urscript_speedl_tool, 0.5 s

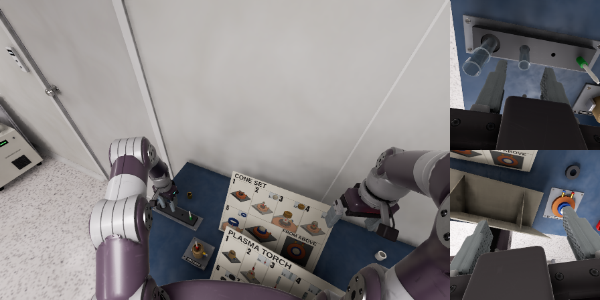R 332 508 246, 0 100 0, 100 0 -8, 94. L -253 808 491, 0 100 1, 90 0 -43, 46. Base. Camera 915, 0 70 72, 100 0 0

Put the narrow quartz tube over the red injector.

speedl(in_tool([0.001, 0.000, 0.000, 0.00, 0.00, 0.00]), a=5) # right
rq_move(0) # right
speedl(in_tool([0.002, -0.002, 0.080, 0.00, 0.00, 0.00]), a=5) # left
rq_move(168) # left
set_base([0.000, 0.000, 0.000])
